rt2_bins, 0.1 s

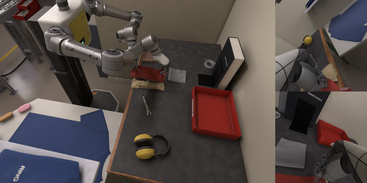R 710 -74 1040, 3 6 -100, 90 -44 -1, 0, tips 18 45 135, 27 51 135, 7 54 137, -11 49 130. L 492 -71 1036, 15 0 -99, -16 99 -2, 0, tips 17 -40 135, 18 -55 135, 7 -52 136, -11 -51 131. Base. Camera 689 -902 1820, -12 61 -78, 98 19 -1

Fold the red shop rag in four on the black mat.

0 128 133 126 128 128 128 255 128 128 128 128 128 128 128 128 128 128 128 128 128 134 125 124 128 128 255 128 128 128 128 128 128 128 128 128 128 128 128 128 128 128
